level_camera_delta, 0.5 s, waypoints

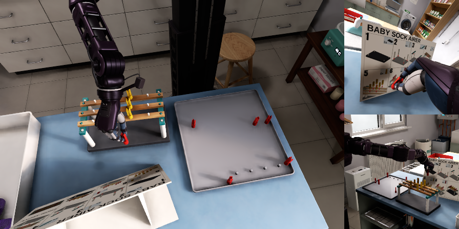R -155 595 307, 22 96 -14, -39 -4 -92, 0, tips 13 31 104, 14 47 105, 5 38 54, -9 35 48, -18 35 44. Base. Camera 809, -2 84 53, 100 3 0

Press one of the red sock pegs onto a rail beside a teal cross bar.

R397499571500457501500t501507498i501493498m500500500r500500500l501499501 B500500500
